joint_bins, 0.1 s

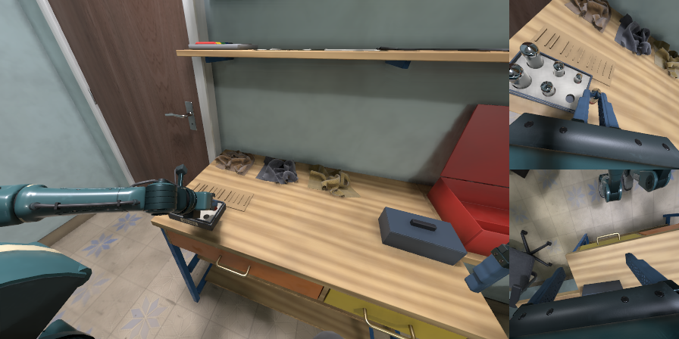R joints 98 75 -86 122 98 -99 48, 362 -316 997, 0 0 -100, 0 100 0, 110. L joints 71 81 -93 130 32 -50 -96, 459 308 890, 70 -6 -71, 14 -97 21, 17. Torso joints 365. Base. Head 20 34. Camera 112 30 1311, 77 28 -57, 34 -94 0

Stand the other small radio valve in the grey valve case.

128 128 128 128 128 128 128 255 128 131 127 127 128 129 113 26 128 128 128 128 128 128
